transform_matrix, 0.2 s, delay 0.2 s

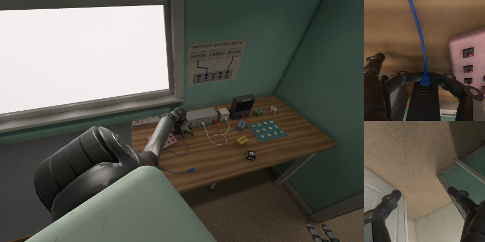R 466 -224 899, 35 -8 -93, 74 64 22, 85, tips 0 -52 145, 23 102 129, 0 50 147, -23 102 129. L 528 578 791, 17 16 -97, -85 52 -6, 13, tips 0 17 129, 23 -76 146, 0 -13 131, -23 -76 146. Base. Head 50 44. Camera 106 65 1554, 46 55 -70, 77 -64 0
right matrix: -0.577 0.739 0.346 0.466 0.767 0.637 -0.082 -0.224 -0.281 0.218 -0.934 0.899; gripper: 0.085; thumb: 0.000 -0.052 0.145; index: 0.023 0.102 0.129; middle: 0.000 0.050 0.147; ring: -0.023 0.102 0.129
left matrix: -0.496 -0.852 0.169 0.528 -0.838 0.520 0.164 0.578 -0.227 -0.060 -0.972 0.791; gripper: 0.013; thumb: 0.000 0.017 0.129; index: 0.023 -0.076 0.146; middle: 0.000 -0.013 0.131; ring: -0.023 -0.076 0.146
base: 0.000 0.000 0.000
head: 0.873 0.768

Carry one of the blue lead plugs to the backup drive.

right matrix: -0.577 0.739 0.346 0.466 0.767 0.637 -0.081 -0.224 -0.281 0.219 -0.935 0.899; index: 0.023 0.102 0.130; middle: 0.000 0.049 0.147; ring: -0.023 0.102 0.130
left matrix: -0.493 -0.851 0.179 0.535 -0.838 0.520 0.164 0.590 -0.233 -0.070 -0.970 0.793; gripper: 0.000; thumb: 0.000 0.010 0.125; middle: 0.000 -0.001 0.125
